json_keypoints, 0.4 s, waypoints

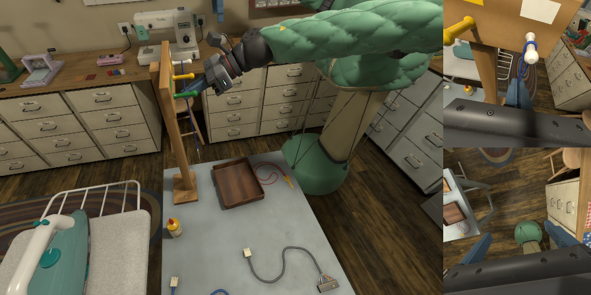R 738 52 414, 0 0 -100, 0 -100 0, 110. L 891 442 336, 89 -1 -46, -1 -100 0, 3. Camera 871 926 629, -9 -68 -73, -98 18 -4
{"right": {"points": [738.3, 52.3, 534.2, 738.1, 117.0, 414.0, 738.0, -13.0, 414.3]}, "left": {"points": [784.5, 443.6, 391.7, 890.7, 431.0, 336.0, 891.0, 453.9, 336.1]}}

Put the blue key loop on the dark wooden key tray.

{"right": {"points": [738.4, 52.1, 534.3, 738.3, 116.9, 414.2, 738.3, -13.1, 414.4]}, "left": {"points": [700.2, 456.5, 524.0, 794.7, 445.3, 450.1, 795.0, 465.3, 450.1]}}
